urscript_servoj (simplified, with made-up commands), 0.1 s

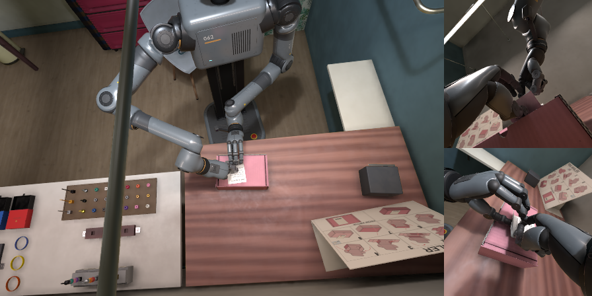R joints 41 67 -54 114 86 -52 -17, 512 -142 886, -10 -1 -100, 40 92 -5, 0, tips 35 78 95, 30 111 121, 6 40 65, -13 38 59. L joints -3 10 -56 106 74 47 -81, 493 -83 914, 93 -17 -31, -31 5 -95, 32, tips 16 -19 124, 25 -67 125, 6 -68 125, -14 -68 121. Torso joints 672. Base. Camera 782 -101 1858, -35 -1 -94, 22 97 -10
right: servoj([0.7197, 1.1609, -0.9392, 1.9961, 1.4982, -0.9117, -0.2985])
right: rq_move(255)
right: set_thumb([0.035, 0.078, 0.095])
right: set_index([0.030, 0.111, 0.121])
right: set_middle([0.006, 0.040, 0.065])
right: set_ring([-0.013, 0.038, 0.059])
left: servoj([-0.0443, 0.1792, -0.9860, 1.8557, 1.2918, 0.8228, -1.4086])
left: rq_move(170)
left: set_thumb([0.016, -0.019, 0.124])
left: set_index([0.025, -0.067, 0.125])
left: set_middle([0.006, -0.068, 0.125])
left: set_ring([-0.014, -0.068, 0.121])
set_torso([0.672])
set_base([0.000, 0.000, 0.0000])

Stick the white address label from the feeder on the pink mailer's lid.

right: servoj([0.7143, 1.1482, -0.9504, 1.9807, 1.4877, -0.9076, -0.3055])
right: set_thumb([0.036, 0.077, 0.095])
right: set_index([0.030, 0.111, 0.120])
right: set_ring([-0.013, 0.038, 0.060])
left: servoj([-0.0425, 0.1776, -0.9837, 1.8541, 1.2937, 0.8213, -1.4088])
left: rq_move(172)
left: set_thumb([0.017, -0.020, 0.124])
left: set_index([0.025, -0.068, 0.124])
